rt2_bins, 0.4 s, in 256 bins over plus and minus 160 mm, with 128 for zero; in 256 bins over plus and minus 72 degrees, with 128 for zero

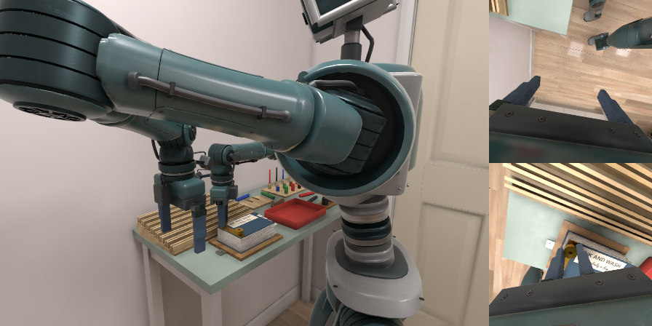R 358 -148 78, 0 -1 -100, 13 -99 1, 24. L 334 151 181, 0 0 -100, -87 49 0, 110. Base. Camera 62 627 452, 27 -93 -23, -96 -28 -1

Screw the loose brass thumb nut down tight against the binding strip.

0 128 127 128 129 127 39 214 128 128 128 128 128 128 0 128 128 128
